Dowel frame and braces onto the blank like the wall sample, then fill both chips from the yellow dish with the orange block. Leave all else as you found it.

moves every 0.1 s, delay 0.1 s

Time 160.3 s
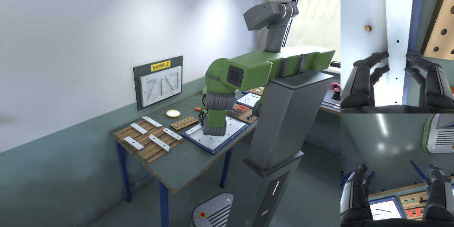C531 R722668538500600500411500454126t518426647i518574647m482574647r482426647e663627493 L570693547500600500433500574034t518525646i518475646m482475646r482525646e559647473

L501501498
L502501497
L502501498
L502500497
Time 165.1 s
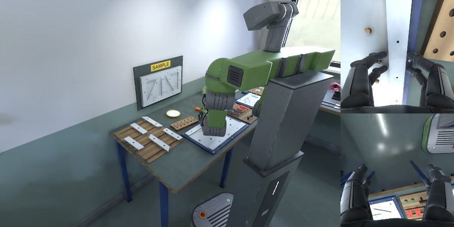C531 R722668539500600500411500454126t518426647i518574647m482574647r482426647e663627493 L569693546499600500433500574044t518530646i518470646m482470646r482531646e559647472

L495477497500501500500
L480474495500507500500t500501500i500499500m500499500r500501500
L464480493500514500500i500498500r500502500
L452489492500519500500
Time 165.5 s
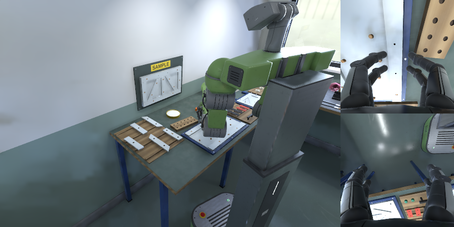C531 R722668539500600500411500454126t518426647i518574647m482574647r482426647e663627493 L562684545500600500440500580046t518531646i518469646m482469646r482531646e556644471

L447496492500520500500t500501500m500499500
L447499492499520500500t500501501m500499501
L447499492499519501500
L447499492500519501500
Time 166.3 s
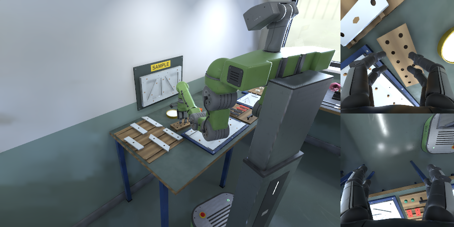C531 R722668538500600500411500454126t518426647i518574647m482574647r482426647e663627493 L518683540501600500493500600048t518532647i518468646m482468647r482532646e541639469

L447499492500520501500
L447499492501520501500
L447499492501519500500
L447499491500519500500
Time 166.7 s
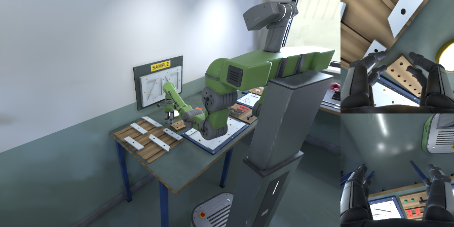C531 R722668539500600500411500454126t518426647i518574647m482574647r482426647e663627494 L496683537501600500521500598048t518532647i518468646m482468647r482532646e531635471

L447498491500519501500
L447499492501519501500
L447499492501520501500
L447500491501520501500
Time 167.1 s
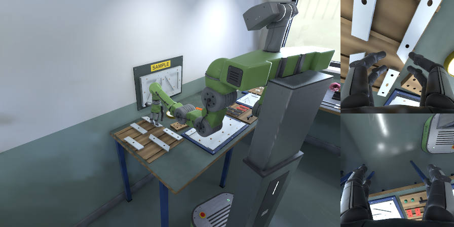C531 R722668538500600500411500454126t518426647i518574647m482574647r482426647e663627493 L474683535501600500547500588048t518532647i518468646m482468647r482532646e520629474

L447500492501519501500
L448503492501519501500
L450507493500517501500
L460512494500511501500
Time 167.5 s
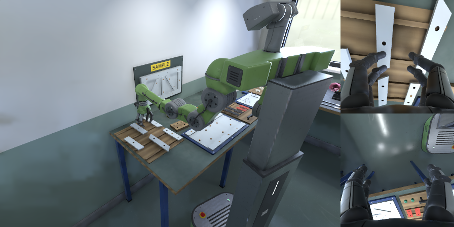C531 R722668538500600500411500454126t518426647i518574647m482574647r482426647e663627493 L452685532501600499569500573048t518532647i518468646m482468647r482532646e506621477

L471513496
L486509497
L496503499
hold
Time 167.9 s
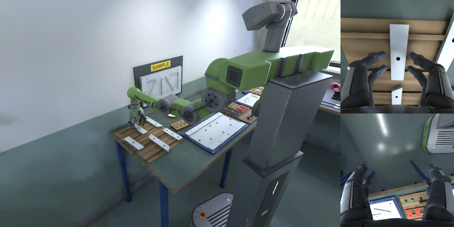C531 R722668538500600500411500454126t518426647i518574647m482574647r482426647e663627493 L444688531500600499572500570048t518532647i518468646m482468647r482532646e501619479

hold
hold
hold
L501504499501500500500
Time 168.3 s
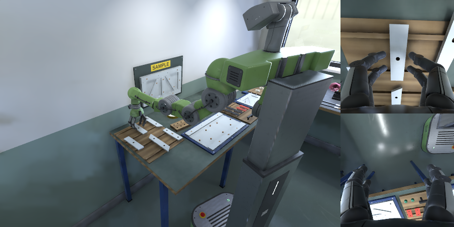C531 R722668538500600500411500454126t518426647i518574647m482574647r482426647e663627493 L445688531500600500572500570048t518532647i518468646m482468647r482532646e501619479

L502509499
L502511499
L502510500
L501507499
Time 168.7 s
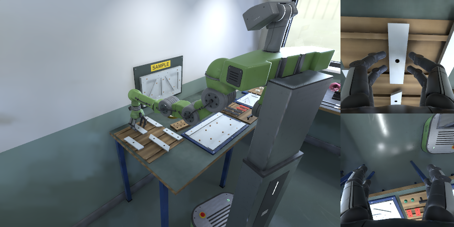C531 R722668538500600500411500454126t518426647i518574647m482574647r482426647e663627493 L445693531500600500572500570048t518532647i518468646m482468647r482532646e501621479

hold
hold
hold
Lt500497500i500502501m500503500r500498501
Lt500495500i500504501m500505500r500495501
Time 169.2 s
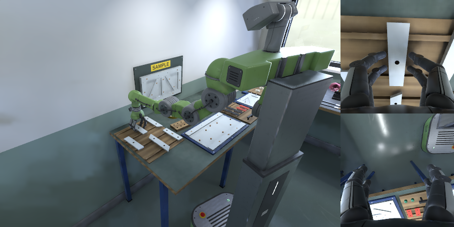C531 R722668538500600500411500454126t518426647i518574647m482574647r482426647e663627493 L445693531500600500572500570047t518531647i518468646m482468647r482532647e501621478

Lt500495500i500505500m500505500r500495500
Lt500495500i500505500m500505500r500494500
Lt500495500i500506500m500506500r500494500
Lt500499500i500505500m500501500r500494500
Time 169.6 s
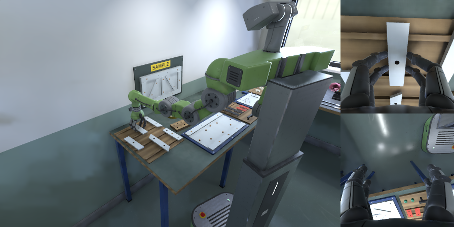C531 R722668538500600500411500454126t518426647i518574647m482574647r482426647e663627493 L445693531500600500572500570037t518526647i518473647m482473647r482527647e501621478

Lt500495498i500507498m500507498r500493498
Lt500488496i500516494m500517494r500483494
Lt500481493i500526490m500527490r500475490
Lt500481493i500527490m500528489r500473489
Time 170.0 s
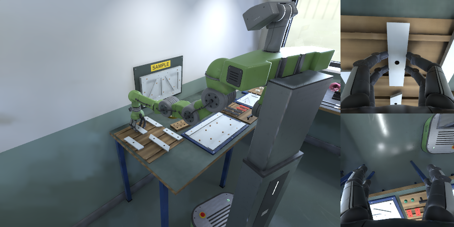C531 R722668538500600500411500454126t518426647i518574647m482574647r482426647e663627493 L445694531500600500572500570034t518525646i518474646m482474646r482525647e501621478

L501497499m500527490
L501487499r500474490
L504477500
L519474503
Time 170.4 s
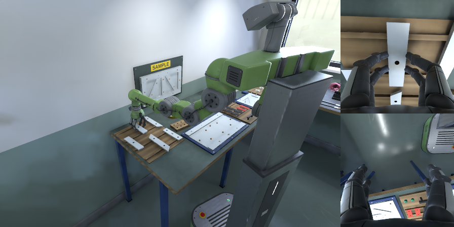C531 R722668538500600500411500454126t518426647i518574647m482574647r482426647e663627493 L445689531500600501572500570034t518524646i518474646m482474646r482524646e502620478

L536478506
L550487508
L556494509
L558499509499501499500
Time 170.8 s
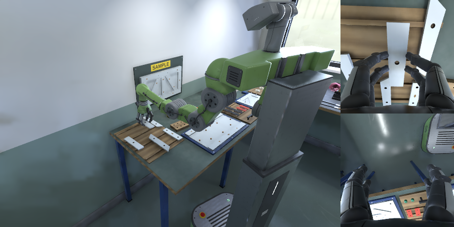C531 R722668538500600500411500454126t518426647i518574647m482574647r482426647e663627493 L463683534499600501572500570034t518524646i518474646m482474646r482524646e514626475

L558500510
L558500510
L558500510
L558500510
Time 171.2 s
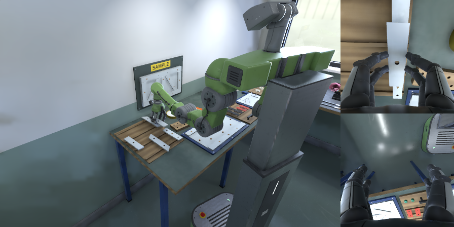C531 R722668539500600500411500454126t518426647i518574647m482574647r482426647e663627493 L487683538499600501572500569034t518524646i518474646m482474646r482524646e527631472

L558500510
L558500509
L557500509500501499500
L557499509
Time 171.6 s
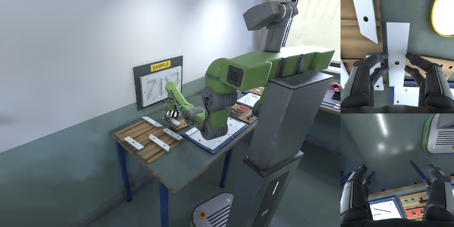C531 R722668539500600500411500454126t518426647i518574647m482574647r482426647e663627494 L511683542499600500572500569034t518524646i518474646m482474646r482524646e538634471

L556499509
L557499509
L556499509
L556499509
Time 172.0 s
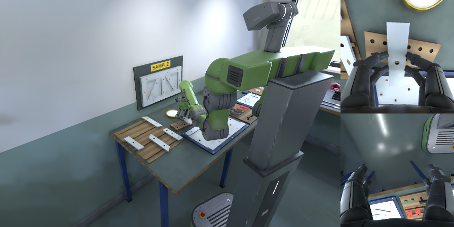C531 R722668539500600500411500454126t518426647i518574647m482574647r482426647e663627493 L535683546499600500573500569034t518524646i518474646m482474646r482524646e547635471

L556499509
L557499509500501499500
L557499509
L556499510
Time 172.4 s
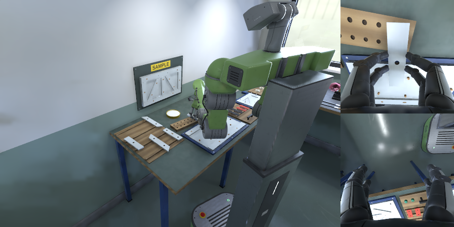C531 R722668539500600500411500454126t518426647i518574647m482574647r482426647e663627493 L558683550499600500573501568034t518524646i518474646m482474646r482524646e555635475

L556499509
L556499509
L556498509
L556498509
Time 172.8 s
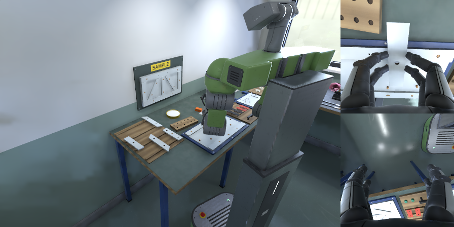C531 R722668539500600500411500454126t518426647i518574647m482574647r482426647e663627493 L582682554499600499573501568034t518524646i518474646m482474646r482524646e565633480

L556499509
L556500509501501499500
L556501509
L554505509
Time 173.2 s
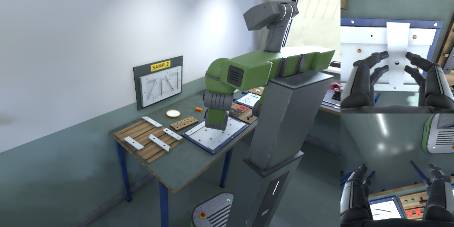C531 R722668539500600500411500454126t518426647i518574647m482574647r482426647e663627493 L606683558499600499574501567034t518524646i518474646m482474646r482524646e576629487

L549510508
L535516505
L520518503
L507513501
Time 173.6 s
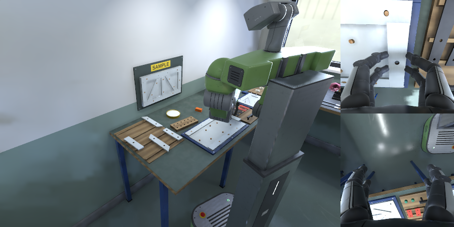C531 R722668539500600500411500454126t518426647i518574647m482574647r482426647e663627493 L621689560499600499574501567034t518524646i518474646m482474646r482524646e585625492

hold
hold
hold
hold
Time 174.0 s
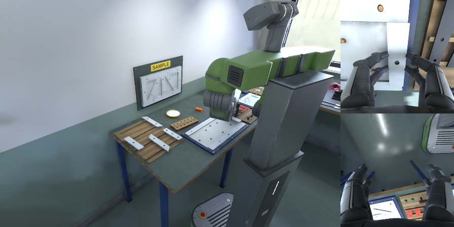C531 R722668538500600500411500454126t518426647i518574647m482574647r482426647e663627493 L622690561500600500574500567034t518524646i518474646m482474646r482524646e586625492

hold
L499500499
L499501499
L499502500
L499503500
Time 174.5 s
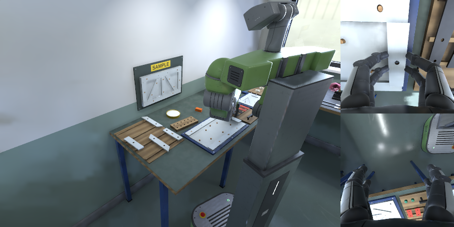C531 R722668539500600500411500454126t518426647i518574647m482574647r482426647e663627493 L622691561500600500574500567034t518524646i518474646m482474646r482524646e585625492

L499503499
L500503498
L500503498
L500502499
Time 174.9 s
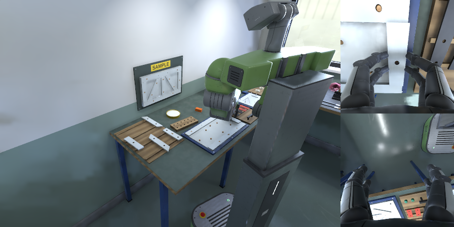C531 R722668538500600500411500454126t518426647i518574647m482574647r482426647e663627493 L622692561500600500574500567034t518524646i518474646m482474646r482524646e586625492

hold
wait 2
L500501499
L500500498
L500499498
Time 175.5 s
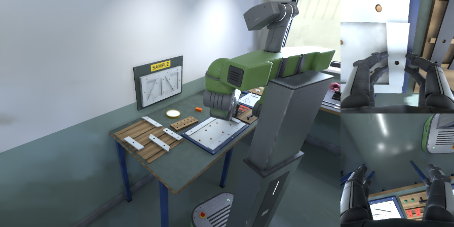C531 R722668538500600500411500454126t518426647i518574647m482574647r482426647e663627493 L622692561500600500574500567034t518524646i518474646m482474646r482524646e586625493

L501500498499500501500
hold
L500501498500500500500
L500503498
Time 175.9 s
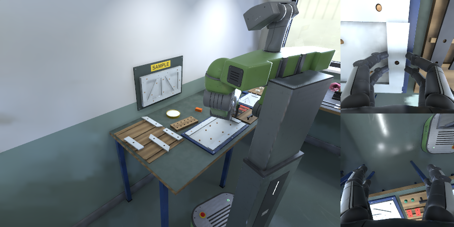C531 R722668539500600500411500454126t518426647i518574647m482574647r482426647e663627493 L622692561499600499574501568034t518524646i518474646m482474646r482524646e586624493

L500504498
hold
hold
L500500499
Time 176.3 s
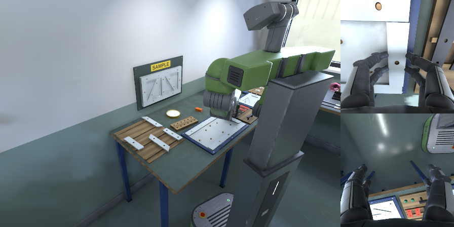C531 R722668538500600500411500454126t518426647i518574647m482574647r482426647e663627493 L622693561499600499574501568034t518524646i518474646m482474646r482524646e586624493

hold
hold
hold
hold
hold
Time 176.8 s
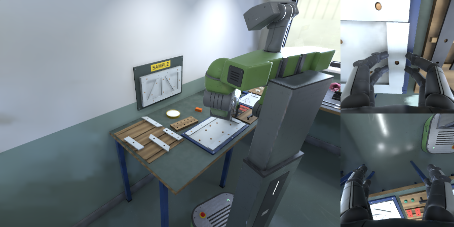C531 R722668538500600500411500454126t518426647i518574647m482574647r482426647e663627493 L622693561499600499574501567034t518524646i518474646m482474646r482524646e586625493

Lt500488497i500518495m500518495r500483495
Lt500497499i500504499m500504499r500496499
Lt500501500i500499500m500499500r500501500
Lt500501500i500499500m500499500r500501500
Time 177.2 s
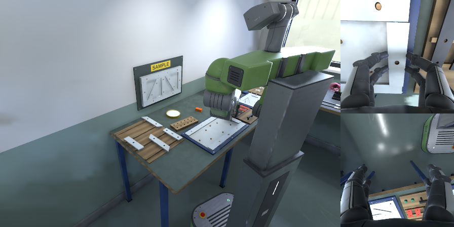C531 R722668538500600500411500454126t518426647i518574647m482574647r482426647e663627493 L622693561499600499574501568036t518526646i518473646m482473646r482526647e586625493

Lt500502500i500499500m500499500r500501500
Lt500502500i500498500m500498500r500502500
Lt500505500i500495500m500495500r500506500
Li500494500m500494500
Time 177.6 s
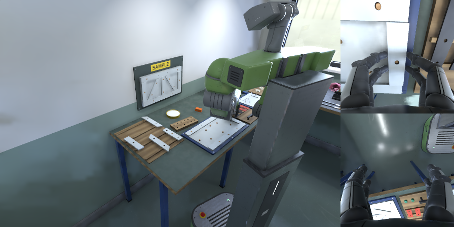C531 R722668539500600500411500454126t518426647i518574647m482574647r482426647e663627493 L622693561499600500574501567041t518529646i518471646m482471646r482529647e586625493

Lt500503500i500494501m500494501
Li500495501m500495501
Lt500501500m500496501
hold
Li500497500
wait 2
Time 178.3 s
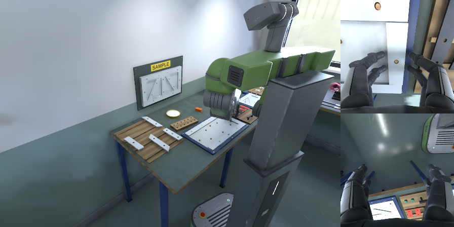C531 R722668539500600500411500454126t518426647i518574647m482574647r482426647e663627493 L622693561499600500574501567051t518532646i518465647m482467647r482532647e586625493

L498487498i500499500
L495475497500499500500
L485472493500494500500i500502500m500501500
L473480487500489500500i500503500m500502500
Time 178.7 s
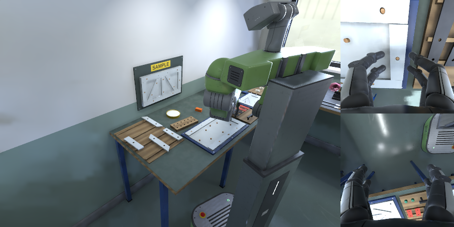C531 R722668539500600500411500454126t518426647i518574647m482574647r482426647e663627493 L620685560499600500572501570051t518532646i518465647m482465647r482532647e584625491

L465489484500485500500m500503500
L463495484500482500500
L463499484499480501500
L463500484499480501500
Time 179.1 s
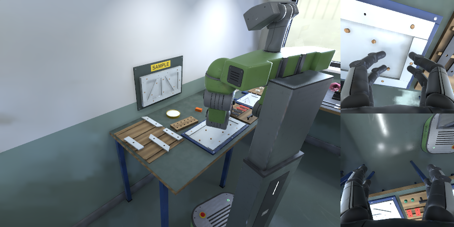C531 R722668538500600500411500454126t518426647i518574647m482574647r482426647e663627493 L605683554500600500553500585049t518532646i518467647m482467647r482532647e575632484

L463500485499480501500
L463499484499479500500
L463499484499480500500
L463499484499480500500
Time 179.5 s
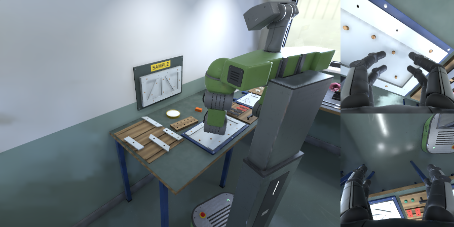C531 R722668539500600500411500454126t518426647i518574647m482574647r482426647e663627493 L590683548500600500527500596049t518532646i518467647m482467647r482532647e567638477

L463499484499480501500
L463499484499479501500
L463500484499480501500
L463500484500480500500
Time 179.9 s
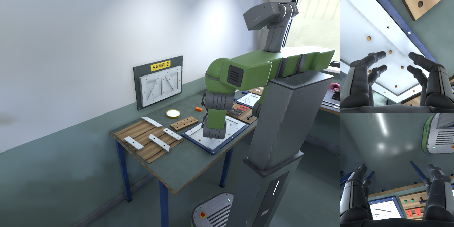C531 R722668539500600500411500454126t518426647i518574647m482574647r482426647e663627493 L575683542500600499499501600049t518532646i518467647m482467647r482532647e561641470

L463499484500480501500
Re500501500 L463499484499480501500e487499485
L463499484499480501500
L463500484500480500500
